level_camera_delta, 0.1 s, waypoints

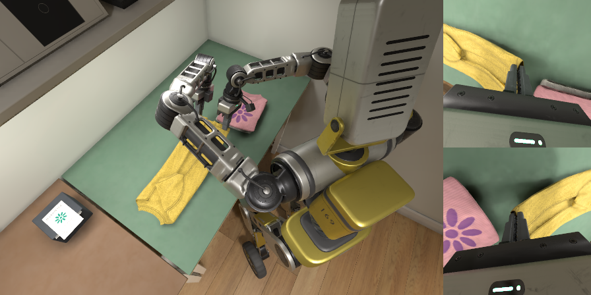R 2 719 524, -18 94 -30, -49 -35 -80, 3. L -108 719 589, -18 94 -30, 49 35 80, 4. Base. Camera 1595, -2 86 51, 100 2 0

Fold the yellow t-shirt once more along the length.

R507495505498501501499 L502495505498500502502 B500500500
